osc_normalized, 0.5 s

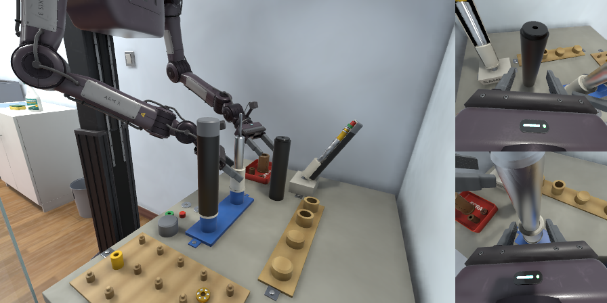R 464 -58 109, 73 26 -64, 34 -94 0, 61. L 534 67 157, 73 -46 -50, -53 -85 0, 66. Base. Camera 617 -699 420, -27 90 -34, 96 29 3

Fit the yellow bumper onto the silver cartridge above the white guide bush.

[-0.323, -0.130, 0.152, -0.010, 0.047, -0.041, 0.35, 0.000, 0.000, 0.000, 0.000, 0.000, 0.000, -0.20, 0.000, 0.000, 0.000]
